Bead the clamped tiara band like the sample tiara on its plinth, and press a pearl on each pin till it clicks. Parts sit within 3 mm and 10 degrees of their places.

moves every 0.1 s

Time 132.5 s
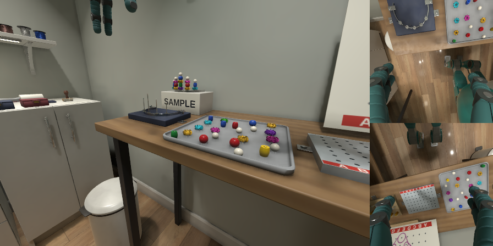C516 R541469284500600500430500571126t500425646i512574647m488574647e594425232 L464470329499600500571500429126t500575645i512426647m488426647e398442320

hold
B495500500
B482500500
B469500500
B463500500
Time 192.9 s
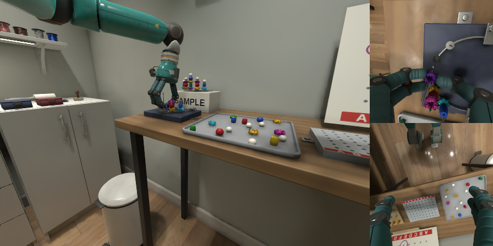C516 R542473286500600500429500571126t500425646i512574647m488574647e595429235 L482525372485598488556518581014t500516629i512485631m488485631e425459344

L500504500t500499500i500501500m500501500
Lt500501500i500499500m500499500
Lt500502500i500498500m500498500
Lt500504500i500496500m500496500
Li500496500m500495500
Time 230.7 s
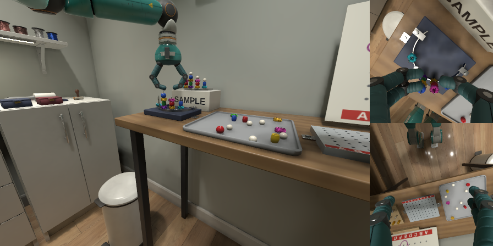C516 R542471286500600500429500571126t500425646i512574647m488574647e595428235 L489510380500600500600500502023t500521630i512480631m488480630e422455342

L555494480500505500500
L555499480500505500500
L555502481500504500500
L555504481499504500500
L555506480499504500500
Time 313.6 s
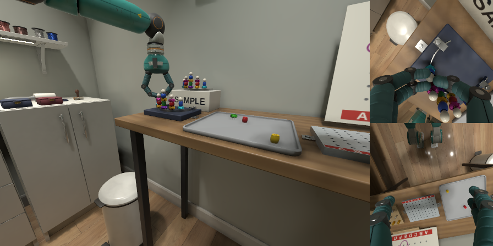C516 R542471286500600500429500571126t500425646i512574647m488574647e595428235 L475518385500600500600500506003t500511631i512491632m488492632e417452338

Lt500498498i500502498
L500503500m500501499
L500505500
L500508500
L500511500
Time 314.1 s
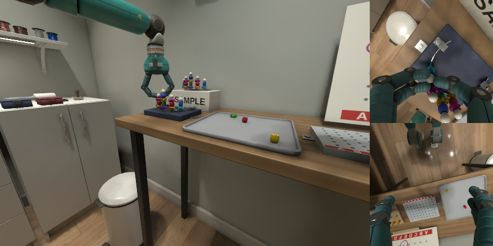C516 R542471286500600500429500571126t500425646i512574647m488574647e595428235 L475518385501600500600499506003t500511629i512490630m488492630e417452338

L500511500t500498499
L500512501500500501500
Li500503499
Lm500502502
hold
hold
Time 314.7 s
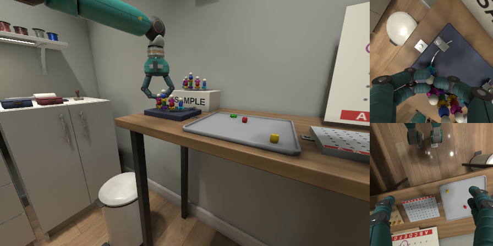C516 R542468284500600501429500570126t500425646i512574647m488574647e596425233 L475517383500600501600500507002t500511628i512491630m488492628e417449336

L501505501
L500500501
L501496501
L501494500
L500495500t500497499i500504498m500503499
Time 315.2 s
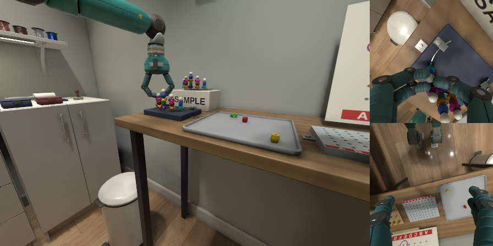C516 R542471286500600500429500571126t500425646i512574647m488574647e595428235 L475518385500600500600500506003t500511629i512490632m488492631e417452338

L500496500
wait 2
Lt500498499i500503498m500502498
Lt500499499i500501499m500501499
Lt500501500i500499500m500499500
Lt500503500i500498500m500497500
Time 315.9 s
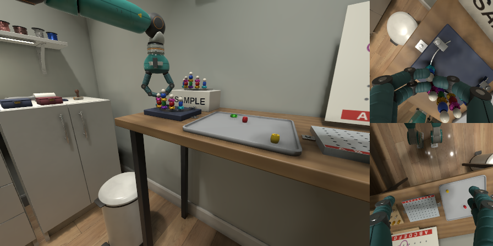C516 R542471286500600500429500571126t500425646i512574647m488574647e595428235 L475518385500600500600500506002t500511629i512490632m488493630e417452338

Lt500504500i500496499m500496500
Lt500505500i500495499m500495500
Li500495499m500494500
hold
Li500499500
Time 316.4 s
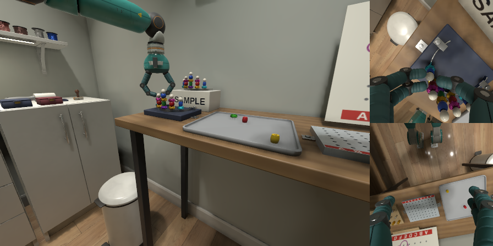C516 R542471286500600500429500571126t500425646i512574647m488574647e595428235 L475517385500600500600500506014t500516629i512484631m488486631e417452338

hold
hold
hold
L499489496
L498475489t500504500i500497500m500496500
L497463479t500512501i500488499m500488500
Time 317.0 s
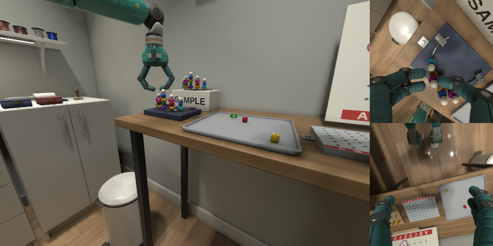C516 R542471286500600500429500571126t500425646i512574647m488574647e595428235 L474510382500600500600500506019t500519629i512482631m488482631e416450336

L496459470t500517502i500484501m500483501
L495459466i500487501e484488483
L494465465
L495477470
L496490478
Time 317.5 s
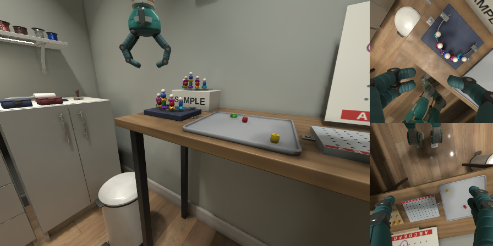C516 R542471286500600500429500571126t500425646i512574647m488574647e595428235 L472492365500600501600500506050t500534631i512468632m488467632e408443327

L499497488
hold
hold
hold
hold
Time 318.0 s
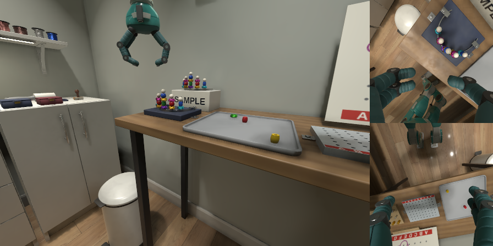C516 R542471286500600500429500571126t500425646i512574647m488574647e595428235 L472492363500600500600500506050t500535631i512468632m488467632e407442326

hold
L500500500
hold
hold
hold
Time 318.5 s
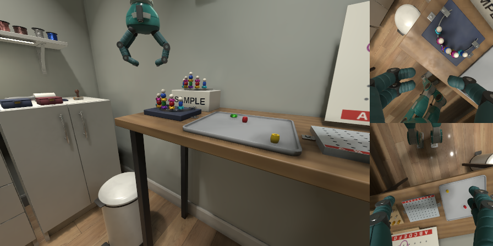C516 R542471286500600500429500571126t500425646i512574647m488574647e595428235 L471492363500600500600500506050t500535631i512468632m488467632e407442326

done
